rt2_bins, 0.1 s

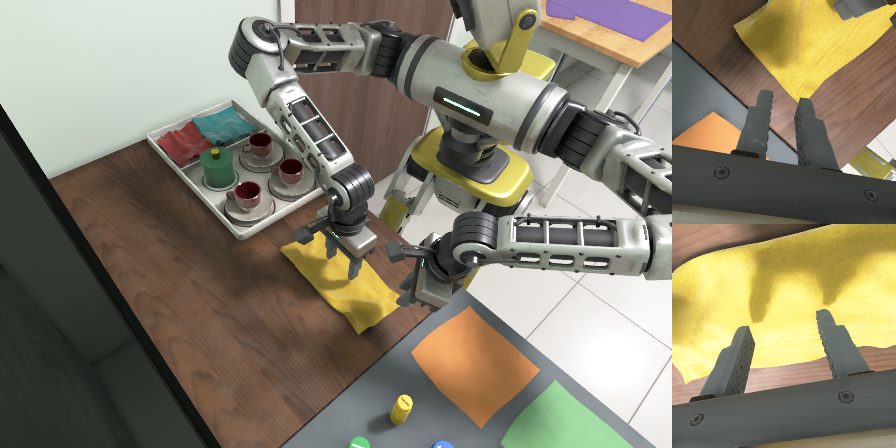R 389 -44 37, 0 0 -100, -18 -98 0, 54. L 397 101 88, 5 -32 -95, -91 -41 8, 21. Base. Camera 813 236 750, -53 -38 -76, -63 78 5

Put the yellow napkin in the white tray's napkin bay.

0 129 128 125 128 128 128 130 130 130 130 124 125 116 207 128 128 128
